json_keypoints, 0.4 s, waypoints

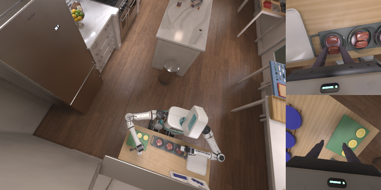R 410 -340 213, 0 0 -100, -94 -33 0, 80. L 286 161 148, -1 1 -100, -6 -100 -1, 53. Base. Camera 397 -417 1704, -38 -4 -92, -28 96 8
{"right": {"points": [409.3, -339.7, 332.5, 457.2, -323.3, 212.7, 362.6, -356.8, 212.4]}, "left": {"points": [286.3, 160.6, 268.4, 283.4, 125.0, 148.1, 287.6, 197.7, 148.6]}, "base": [0.0, 0.0, 0.000]}

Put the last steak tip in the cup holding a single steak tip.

{"right": {"points": [409.3, -339.4, 332.8, 457.1, -323.0, 213.0, 362.6, -356.5, 212.6]}, "left": {"points": [285.1, 161.5, 238.1, 282.9, 117.3, 118.2, 287.9, 205.0, 118.0]}}
